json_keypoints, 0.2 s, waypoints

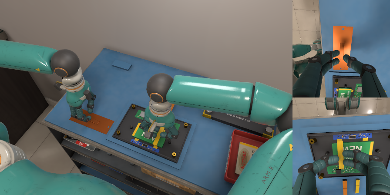R 395 -35 43, -1 1 -100, 1 100 1, 7, tips 0 -13 130, 12 11 131, -12 11 131. L 369 217 61, 1 0 -100, 100 0 1, 8, tips 0 13 146, 12 -12 147, -12 -12 146. Base. Camera 64 -163 700, 55 27 -79, 41 -91 -4
{"right": {"points": [396.5, -36.3, 162.6, 394.8, -48.3, 42.4, 395.0, -21.3, 42.8], "thumb": [0.0, -13.3, 129.9], "index": [11.5, 10.7, 131.0], "middle": [-11.5, 10.8, 131.0]}, "left": {"points": [367.8, 217.5, 181.2, 382.7, 217.2, 61.3, 354.8, 217.2, 61.1], "thumb": [0.0, 13.0, 145.7], "index": [11.5, -12.1, 147.1], "middle": [-11.5, -11.7, 146.3]}, "base": [0.0, 0.0, 0.000]}

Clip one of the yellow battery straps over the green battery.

{"right": {"points": [396.5, -36.3, 158.6, 394.8, -44.8, 38.5, 395.0, -24.8, 38.7], "thumb": [0.0, -7.4, 126.6], "index": [11.5, 6.8, 128.7], "middle": [-11.5, 6.8, 128.6]}, "left": {"points": [367.8, 217.4, 181.3, 382.6, 217.1, 61.4, 355.1, 217.1, 61.2], "index": [11.5, -11.3, 146.5], "middle": [-11.5, -11.9, 146.7]}, "base": [0.1, 0.1, 0.000]}
